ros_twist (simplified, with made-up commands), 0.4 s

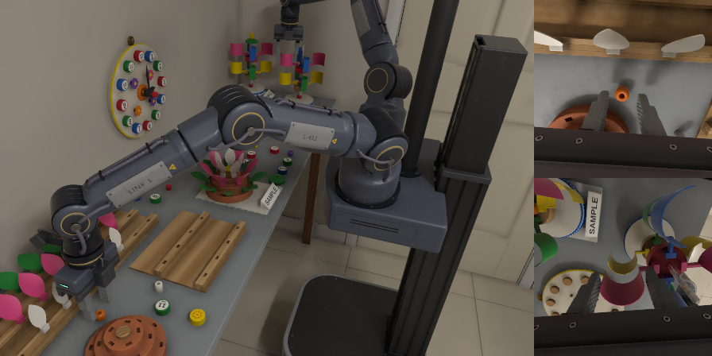R 467 -556 208, 1 0 -100, -96 -27 -1, 57. L 504 620 35, -1 0 -100, -3 -100 0, 36. Base. Camera 52 1056 680, 24 -81 -53, -95 -31 4

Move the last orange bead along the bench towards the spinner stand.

right_twist: {linear: {x: 0.000, y: 0.000, z: 0.000}, angular: {x: 0.00, y: 0.00, z: 0.00}}
right_gripper: {position: 0.057}
left_twist: {linear: {x: 0.000, y: 0.004, z: -0.046}, angular: {x: -0.01, y: -0.02, z: 0.00}}
left_gripper: {position: 0.036}
cmd_vel: {linear: {x: 0.000, y: 0.000}, angular: {z: 0.000}}
